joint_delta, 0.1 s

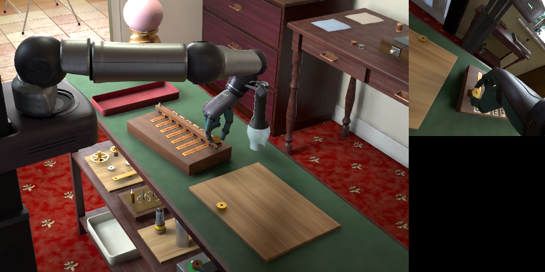R joints 27 93 67 58 -58 99 -144, 545 4 82, 0 -1 -100, -99 16 0, 9, tips 15 33 123, 16 68 125, 6 45 63, -10 43 56, -22 42 51. Torso joints 814. Base. Camera -311 -1161 940, 49 71 -51, 83 -56 2

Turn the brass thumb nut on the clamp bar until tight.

R510502503501517487537491t501511496i501487496m500500500r500500500l500500500 B500500500
